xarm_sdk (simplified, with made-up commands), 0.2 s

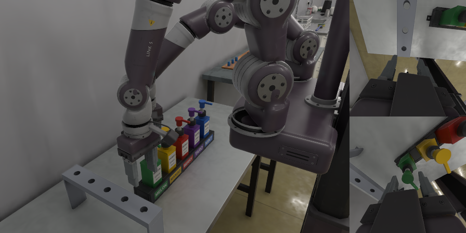R 401 193 227, 1 0 -100, -44 -90 0, 56. L 275 367 268, 0 0 -100, -9 -100 0, 56. Base. Camera -80 731 688, 50 -73 -46, -83 -56 -3
right.set_servo_cartesian([401.5, 193.0, 227.3, -179.9, -0.3, -26.2])
right.set_gripper_position(510)
left.set_servo_cartesian([274.9, 367.1, 267.8, 179.7, -0.1, -5.1])
left.set_gripper_position(505)
base.move(0.0, 0.0, 0.0)

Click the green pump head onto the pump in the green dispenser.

right.set_servo_cartesian([398.6, 185.2, 265.4, -180.0, -0.2, -26.2])
left.set_servo_cartesian([274.7, 367.1, 267.7, 179.7, -0.1, -5.1])
base.move(0.1, -0.1, 0.0)
